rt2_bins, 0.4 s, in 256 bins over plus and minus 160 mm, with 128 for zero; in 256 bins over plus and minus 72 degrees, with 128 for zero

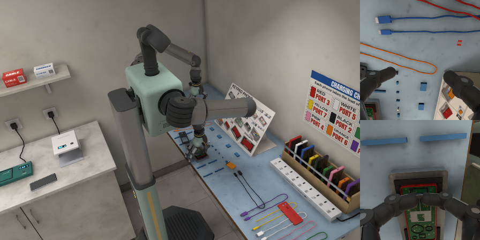R 263 -1 883, -1 0 -100, -100 -1 1, 2, tips 0 -11 129, 23 86 140, 0 9 131, -23 87 140. L 438 338 992, 0 1 -100, 100 -1 0, 64, tips 0 41 140, 23 -101 130, 0 -40 141, -23 -103 129. Base. Camera -286 -1141 2066, 29 75 -59, 90 -43 -10

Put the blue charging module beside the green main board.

0 128 127 125 128 128 128 255 128 128 128 128 128 128 128 128 128 128 128 128 128 128 128 128 128 128 127 128 128 128 128 128 128 128 128 128 128 128 128 128 128 128
